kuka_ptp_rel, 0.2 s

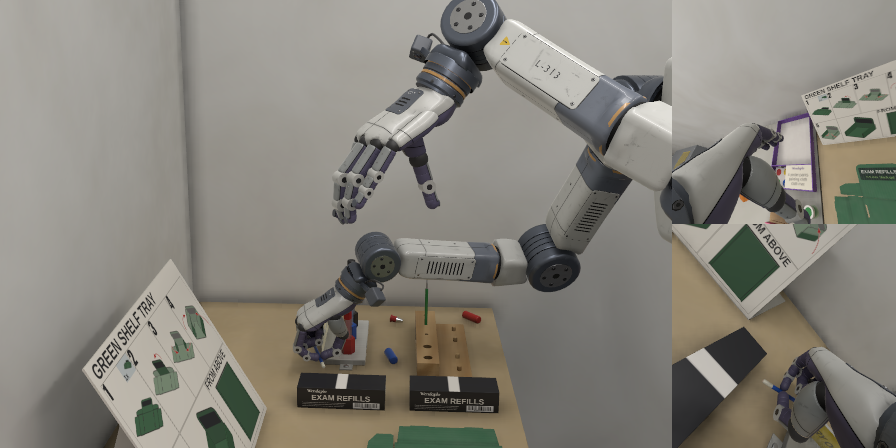R joints 3 28 11 89 16 -61 6, 516 -494 35, -3 -12 -99, 96 -29 0, 0, tips 18 36 106, 20 52 108, 6 44 65, -10 42 57, -22 41 52. L joints 91 12 -66 83 53 -98 61, 625 -8 452, 0 0 -100, -100 0 0, 96, tips 15 12 123, 21 -106 124, 4 -106 125, -13 -107 122, -28 -104 102. Torso joints 851. Base. Camera 1090 915 718, -38 -88 -27, -92 40 0

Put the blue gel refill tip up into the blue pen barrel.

R: PTP_REL {A1 0.02, A2 0.26, A3 0.16, A4 0.79, A5 0.21, A6 -0.87, A7 0.09}
